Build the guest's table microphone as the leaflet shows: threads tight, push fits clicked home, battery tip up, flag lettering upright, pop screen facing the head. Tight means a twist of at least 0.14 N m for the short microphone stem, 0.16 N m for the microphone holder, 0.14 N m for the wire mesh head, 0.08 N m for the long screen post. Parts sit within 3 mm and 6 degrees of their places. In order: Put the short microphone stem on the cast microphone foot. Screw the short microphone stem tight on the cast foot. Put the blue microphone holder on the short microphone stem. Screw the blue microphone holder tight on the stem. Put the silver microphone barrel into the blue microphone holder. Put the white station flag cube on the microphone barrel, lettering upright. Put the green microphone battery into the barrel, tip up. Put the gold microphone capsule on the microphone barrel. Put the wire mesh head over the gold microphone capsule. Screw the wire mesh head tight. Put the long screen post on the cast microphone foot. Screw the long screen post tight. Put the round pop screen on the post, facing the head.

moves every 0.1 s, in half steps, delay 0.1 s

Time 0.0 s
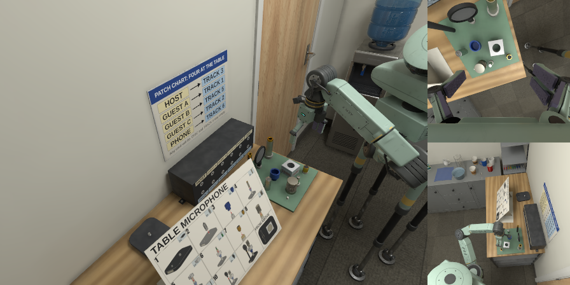C540 R572651438498600504586500551120e628633377

hold
R500494500
R500482500e500482500
R500472500e500470498
R500472500e500470498
R500484500e500484500
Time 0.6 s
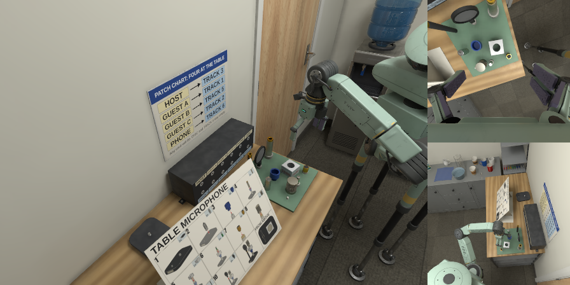C540 R572647438498600504586500551120e628629377

hold
hold
hold
R489510495500496500460
R476524488498492500460
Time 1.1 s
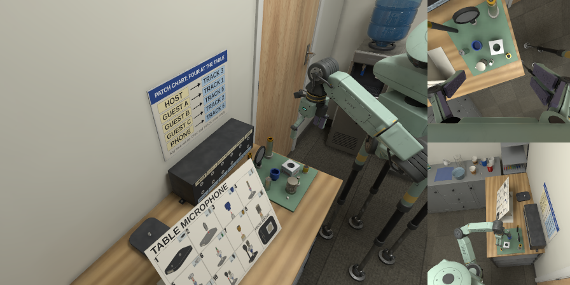C540 R572646438497600504586500552120e628627377

R459540480498486498460
R445554473498480498460
R438562467498478500460
R434564466496478499460
R432566466496480499460
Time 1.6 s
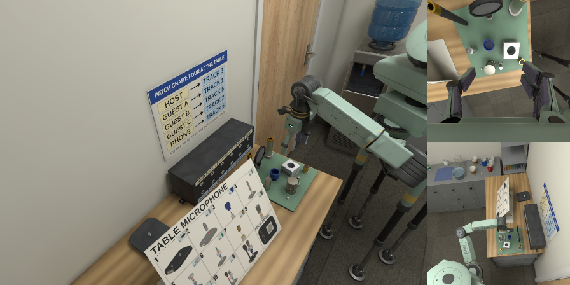C540 R558659431499600502576499565085e625631376

R434564466498482500461
R434562466498482502500
R437556469498484502500
R452542479498490502500
R467528484500494502500
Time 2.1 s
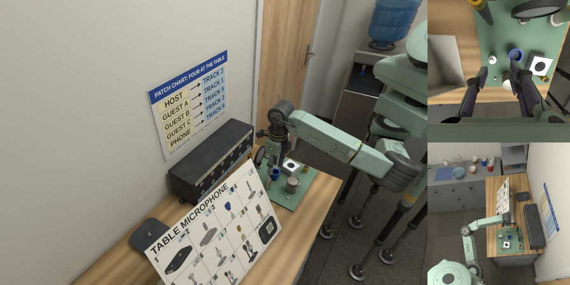C540 R543674423500600500565499576044e617637377

R483514492
hold
hold
hold
hold
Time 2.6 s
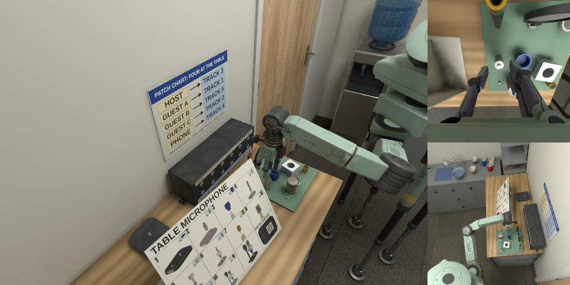C540 R538678421500600500563500577041e615639377

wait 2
R500512500
R500528500
R500542500
R500548500
R502538500
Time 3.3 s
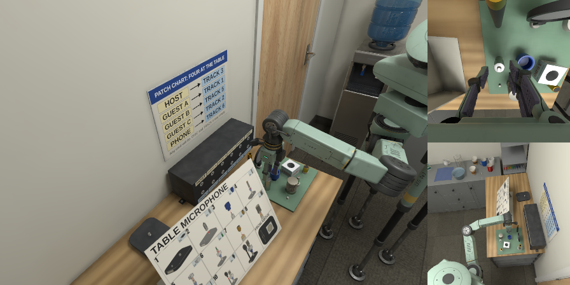C540 R538682421499600500563500577041e615641376

R500522500
R500510500
hold
hold
R500498500500500500471
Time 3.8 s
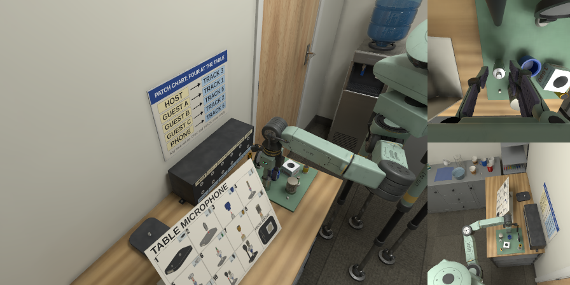C540 R538689420500600500563500577042e615644375

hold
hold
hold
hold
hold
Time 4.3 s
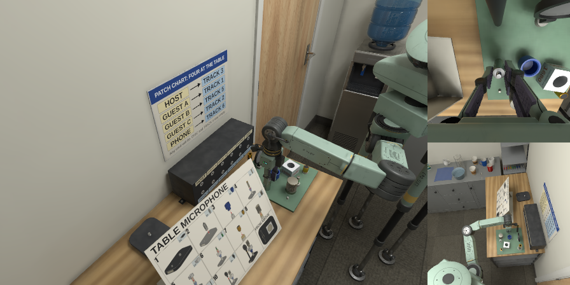C540 R538689421500600500563500577023e615644375

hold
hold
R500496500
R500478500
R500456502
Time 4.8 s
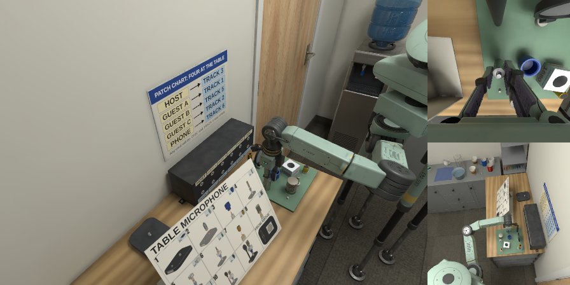C540 R538688420500600500563500577022e615644375

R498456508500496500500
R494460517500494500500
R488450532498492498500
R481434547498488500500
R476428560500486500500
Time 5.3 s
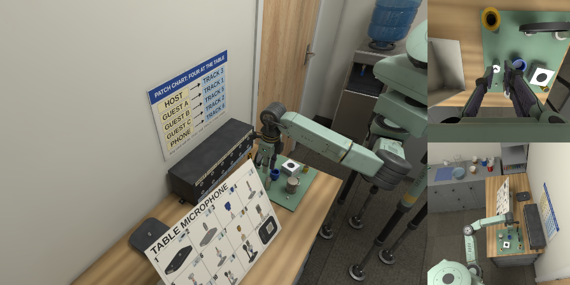C540 R536675426500600500559500581018e612638380

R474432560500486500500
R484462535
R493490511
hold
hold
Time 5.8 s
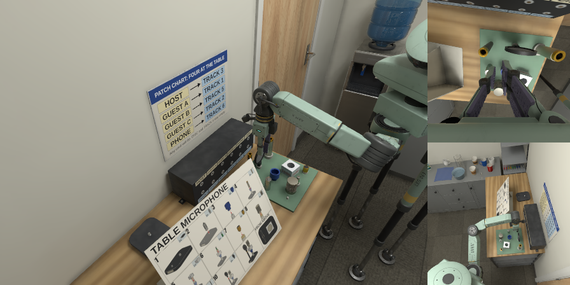C540 R532664435500600500553500585012e605630390

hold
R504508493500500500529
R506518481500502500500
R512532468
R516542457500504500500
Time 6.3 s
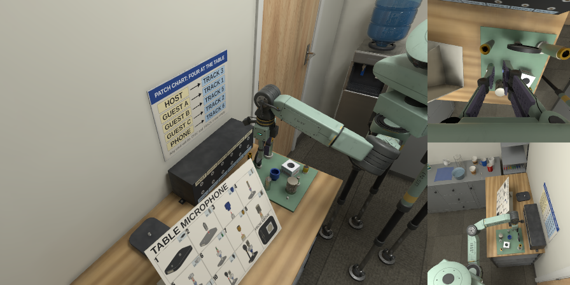C540 R533667433500600500554500584020e606631388

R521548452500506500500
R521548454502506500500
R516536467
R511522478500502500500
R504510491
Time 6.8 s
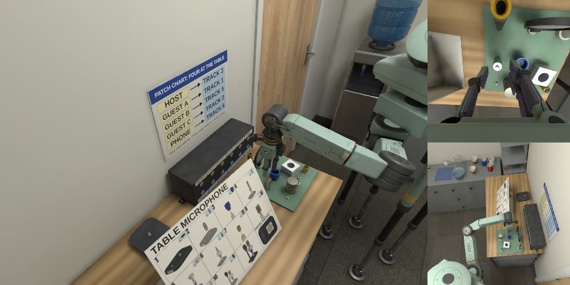C540 R538678422500600500557500582041e614638378

hold
hold
hold
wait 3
R500512498
R501528496
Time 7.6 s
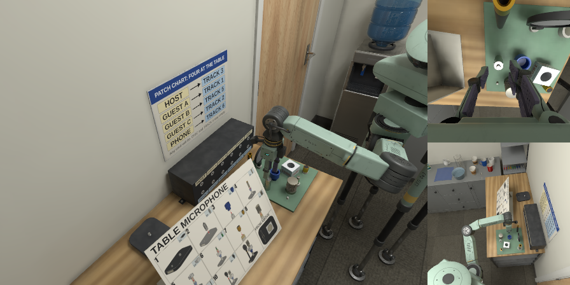C540 R538679421500600500557500582041e615638378

R501542496
R500548498
R502538500
R500522500
R500508500
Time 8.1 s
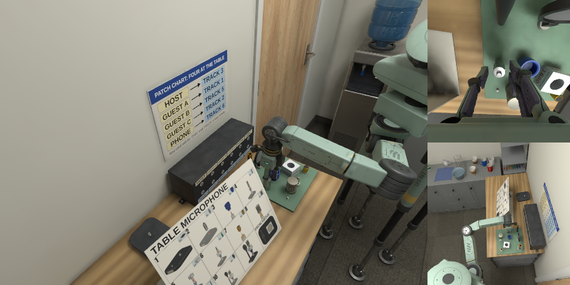C540 R538689420500600500557500582042e615643375

hold
hold
R500500500500500500471
hold
hold
hold
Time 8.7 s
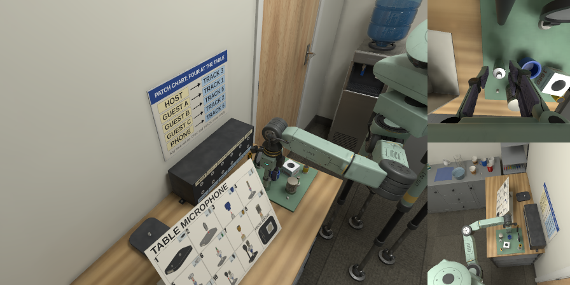C540 R538690420500600500557500582038e615643375

hold
hold
hold
hold
R500496500
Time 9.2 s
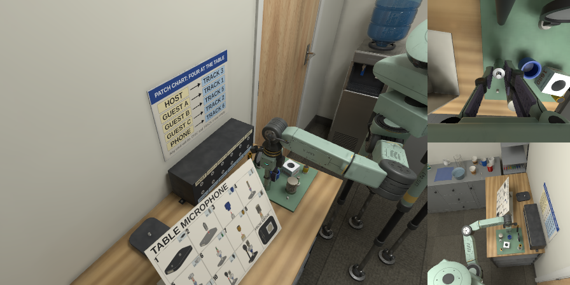C540 R538690420500600500557500582022e615643375

R500476500
R500456502
R498454510
R494458519500496500500
R487448532500492500500
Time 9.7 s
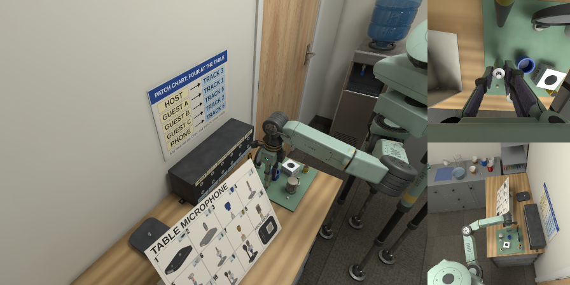C540 R538683421500600500557500582022e615640377

R481432547500488500500
R474426558500488500500
R469426563498488500500
R466434566498490500500
R462440569500490502500
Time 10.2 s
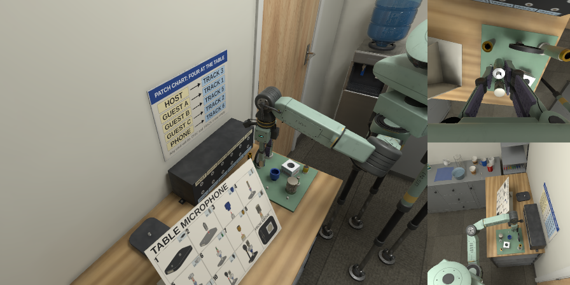C540 R532665434500600500549500587022e606630389

R457444572500490502500
R454450574500492502500
R452454575500492502500
R456462568500494502500
R465472554500496502500
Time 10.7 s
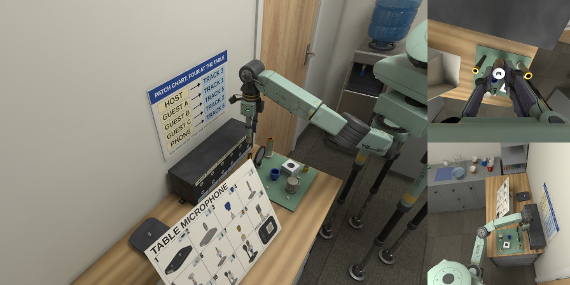C540 R520650454501600500541500591022e592624412

R475482535
R486492515500498502500
R497498505
hold
hold
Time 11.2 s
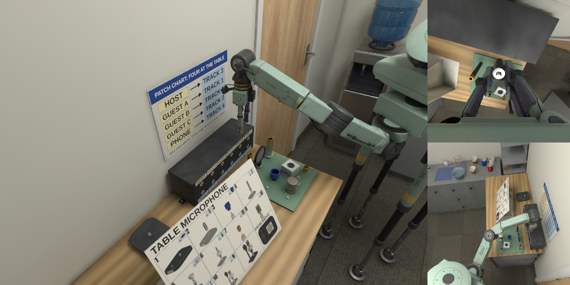C540 R514646462500600499539501592022e587623424

hold
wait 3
B501502499
B502504498
B503505498
B503507497
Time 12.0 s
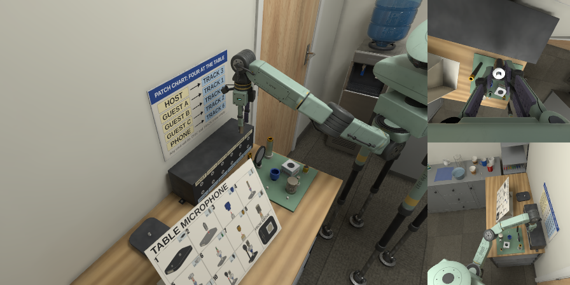C540 R514646462500600500539501592022e587623424

B504509496
B505511495
B506512495
B507514494
B508516493
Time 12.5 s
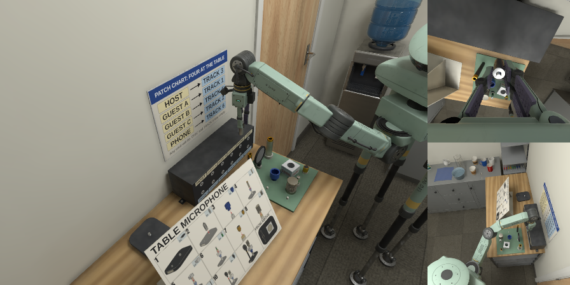C540 R514646459500600500540501591022e586623420

B509518492
B510519491
B510521491
B511522490
B512524489
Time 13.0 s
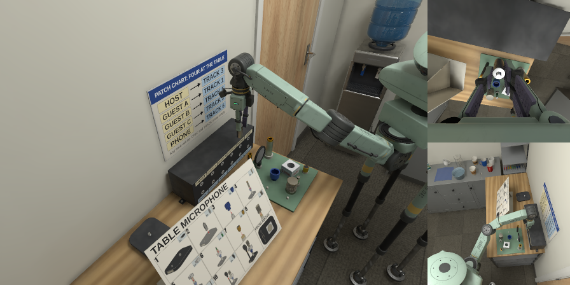C540 R512646454500600499543501590022e583623413

B513526488
B514528488
B514529488
B515530487
B516531485
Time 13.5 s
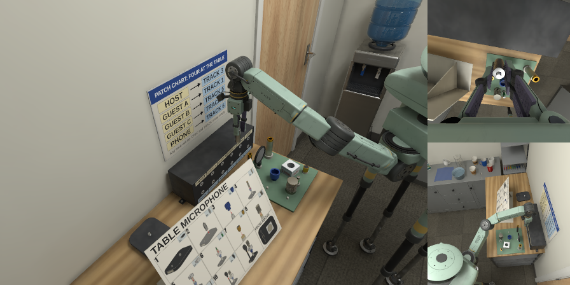C540 R510646447500600500547501588022e578623403

B517532485
B517533485
B518535484
B518537484
B518537484
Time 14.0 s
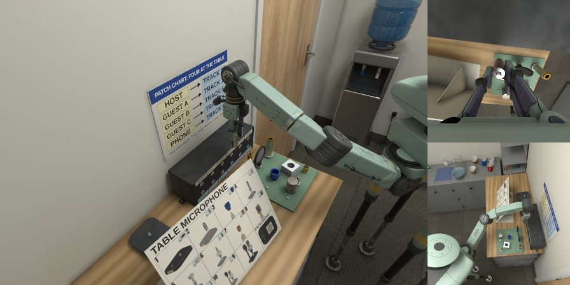C540 R505646438500600500553501585022e572623391

B519539483
B520539482
B521540482
B521540482
B521541481
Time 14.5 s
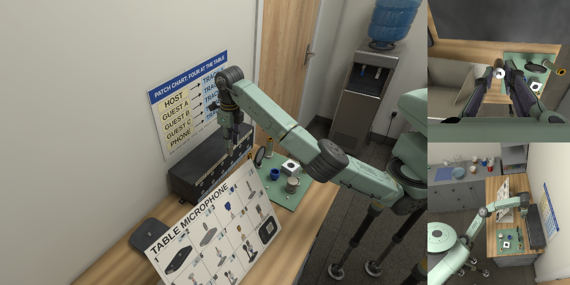C540 R500646428500600500558501581022e564623376

B521543481
B522544481
B522543481
B523544479
B523545479
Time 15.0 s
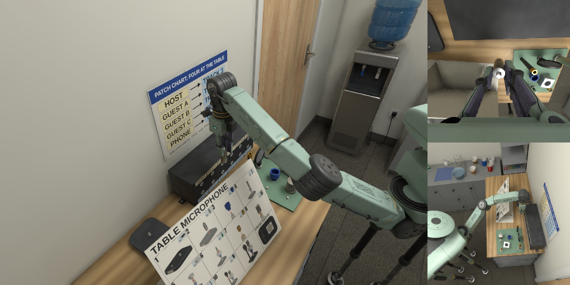C540 R494646418499600500564501577022e553623361

B523545480
B524546480
B523546480
B523546479
B523545479
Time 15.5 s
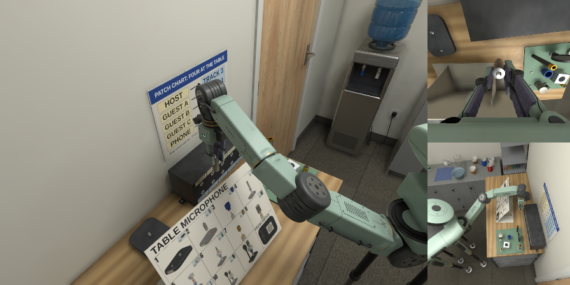C540 R487646408500600500569501572022e541623346

B523545480
B523545480
B523545480
B523545480
B523546479
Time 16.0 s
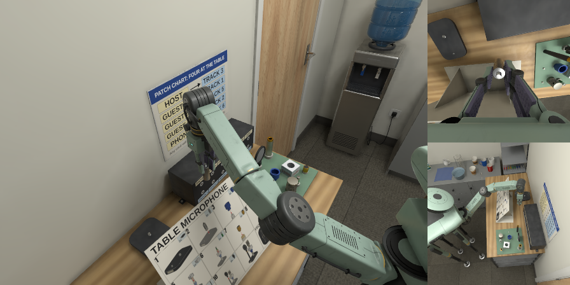C540 R478646397499600500575501566022e528623332

B523545480
B523545480
B523544480
B523544480
B522543481
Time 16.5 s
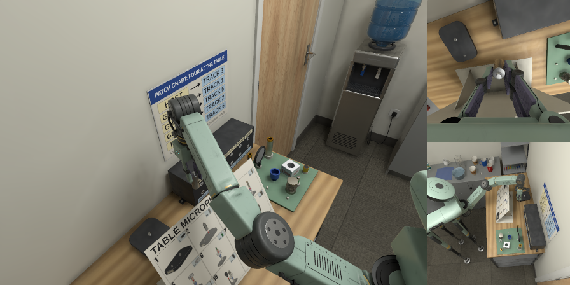C540 R469646388499600500580501560022e514623320

B521542481
B520541482
B521541482
B521540482
B520538482
